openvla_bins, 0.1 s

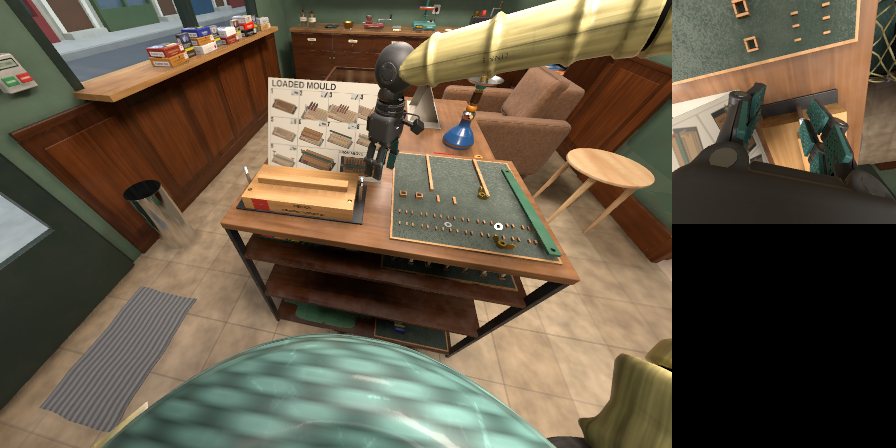R 123 -162 629, 0 67 74, -64 57 -51, 56. Camera 493, 0 -67 -74

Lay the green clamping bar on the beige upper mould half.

153 129 127 129 137 139 127
